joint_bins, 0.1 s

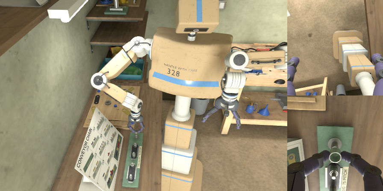R joints 49 43 -96 119 -72 -43 59, 193 -257 80, 0 0 -100, -21 98 0, 16, tips 0 -17 146, 0 16 146. L joints 126 26 -103 107 -83 32 -100, 357 201 444, 0 0 -100, 0 -100 0, 126, tips 0 75 146, 0 -74 147. Torso joints 714. Base. Camera 1121 74 1160, -75 -23 -63, -28 96 0

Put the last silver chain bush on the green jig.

126 128 128 124 133 127 121 4 128 128 128 128 128 128 128 128 128 128 128 128 128 255 128 128 128 128 128 128 128 128 128 128
